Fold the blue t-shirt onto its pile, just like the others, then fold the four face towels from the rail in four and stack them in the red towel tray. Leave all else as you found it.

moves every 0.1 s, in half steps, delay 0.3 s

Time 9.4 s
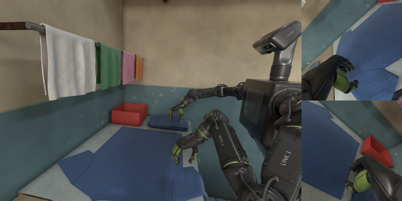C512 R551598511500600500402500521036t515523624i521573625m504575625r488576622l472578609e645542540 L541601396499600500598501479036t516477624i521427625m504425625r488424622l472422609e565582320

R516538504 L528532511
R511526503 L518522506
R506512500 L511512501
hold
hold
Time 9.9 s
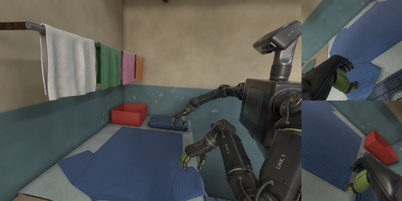C512 R556611514500600500402500521041t515519624i521575625m504575625r488576622l472578609e648542540 L551611401499600500598500479041t515481624i521425625m504425625r488424622l473422609e569587323

R501498498
hold
hold
R501494496
R503494495 L501496496
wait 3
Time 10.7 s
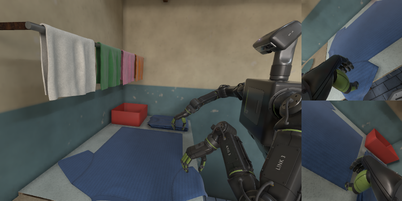C512 R557612514500600500402500521041t515519624i521575625m504576625r488576622l472578609e648542540 L552612401500600500598500479041t515481624i521425625m504425625r488424622l473422609e569587322

R499502498 L501502498
R499506498 L501508498502498499500
R502510499 L501512496
R502514499 L501514496
R500516500 L501518496
R501516502500498500500 L501518496
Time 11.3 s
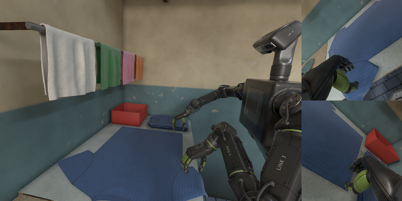C512 R557613514500600500402500521041t515519624i521575625m504576625r488576622l472578609e648543540 L551613401500600500598500480041t515481624i521425625m504424625r488424622l473422609e570588322

R500512500 L501512498
R500508500 L501508498
hold
L501500498
hold
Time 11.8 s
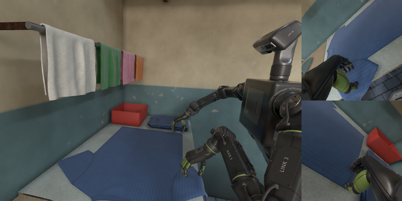C512 R556618514500600500402500520041t515519624i521575625m504576625r488576622l472578609e647545540 L551618400500600500598500480041t515481624i521425625m504424625r488424622l473422609e572588320

hold
R501498498 L501500498
R501502498 L501502498
R501504498 L501504498
R501504498 L501504498
R501504498 L501504498
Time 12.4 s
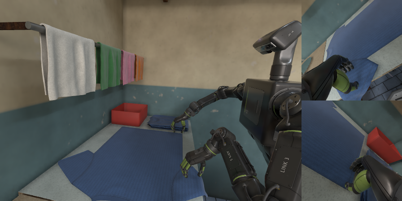C512 R556619515500600500402500520041t515519624i521575625m504576625r488576622l472578609e647545540 L551619400500600500598500480041t515481624i521425625m504424625r488424622l473422609e572588320

R501504498 L501504498
R501504498 L501506498
R501504498 L502506499
R501504498 L502504499
R501504498 L501504498
